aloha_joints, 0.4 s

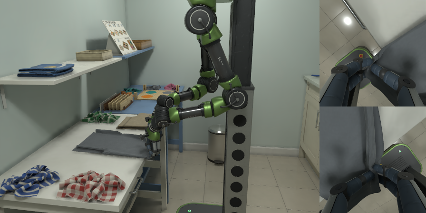R joints -49 -13 101 1 -45 172, 333 58 828, 9 0 -100, -57 -82 -5, 0, tips 0 -5 141, 12 8 145, -12 9 145. L joints 9 -32 113 39 -54 112, 315 198 821, 9 0 -100, 74 -67 7, 0, tips 0 5 141, 12 -9 145, -12 -6 144. Torso joints 728. Base. Camera 3 1471 1451, 19 -94 -28, -98 -19 -3
[0.153, -0.560, 1.965, 0.679, -0.948, 1.959, 0.00, 0.000, 0.005, 0.141, 0.012, -0.009, 0.145, -0.012, -0.006, 0.144, -0.856, -0.227, 1.764, 0.023, -0.786, 3.001, 0.00, 0.000, -0.005, 0.141, 0.012, 0.008, 0.145, -0.012, 0.009, 0.145, 0.728, 0.000, 0.000, 0.000]

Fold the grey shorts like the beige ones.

[0.162, -0.559, 1.963, 0.680, -0.951, 1.952, 0.00, 0.000, -0.010, 0.133, 0.012, 0.008, 0.137, -0.012, 0.006, 0.138, -0.859, -0.223, 1.762, 0.021, -0.787, 3.006, 0.00, 0.000, 0.009, 0.133, 0.012, -0.007, 0.138, -0.012, -0.006, 0.138, 0.728, 0.000, -0.001, 0.001]
